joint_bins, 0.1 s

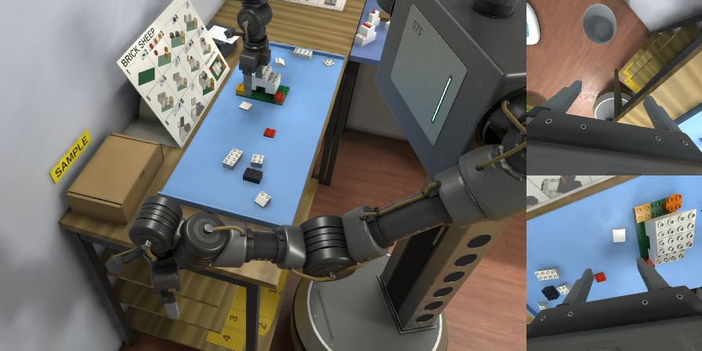R joints 96 72 -115 122 -72 -9 -10, 368 -450 131, 0 0 -100, -52 -85 0, 77. L joints 42 -9 1 69 -18 -113 22, 638 162 111, 0 0 -100, 0 -100 0, 110. Torso joints 805. Base. Camera 562 614 927, -14 -65 -75, -98 18 3

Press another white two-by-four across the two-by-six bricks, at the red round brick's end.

124 113 129 126 130 128 142 179 128 128 128 128 128 128 128 255 127 128 128 128
